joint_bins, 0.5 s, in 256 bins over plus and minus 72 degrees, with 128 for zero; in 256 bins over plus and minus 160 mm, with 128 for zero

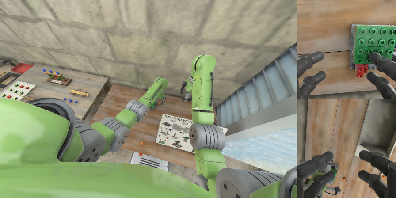R joints -9 -7 89 35 109 160 -76, 514 -128 353, 0 0 -100, -97 -25 0, 40, tips 18 -28 146, 18 28 147, -18 28 147, -18 -28 147. L joints -16 25 28 30 29 -100 -48, 586 57 101, 0 3 -100, 10 100 3, 71, tips 19 43 146, 18 -44 146, -18 -43 146, -18 43 147. Torso joints 784. Base. Camera 97 16 897, 52 14 -85, 25 -97 0

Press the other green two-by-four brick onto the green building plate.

149 112 137 134 133 122 113 77 128 129 127 128 127 128 128 127 128 128 129 128 128 121 140 132 133 117 133 146 128 128 128 128 128 128 128 128 128 128 128 128 128 128 128 128
